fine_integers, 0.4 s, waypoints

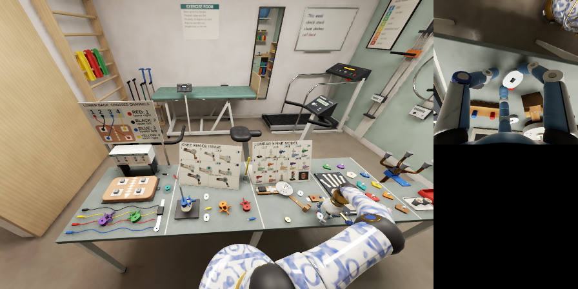R 343 -531 14, 2 0 -100, 40 92 1, 40, tips 0 -22 144, 30 15 146, -26 11 145. Base. Camera 26 139 852, 78 -12 -61, -15 -99 0
34250,-53106,1412,6436,30602,102,4031,0,-2218,14385,3030,1493,14568,-2647,1058,14547,0,0,0

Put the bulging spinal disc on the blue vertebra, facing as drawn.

34456,-51977,5555,7009,30333,-53,2540,0,-2228,14348,1894,1101,14235,-1523,907,14164,5,-7,-1
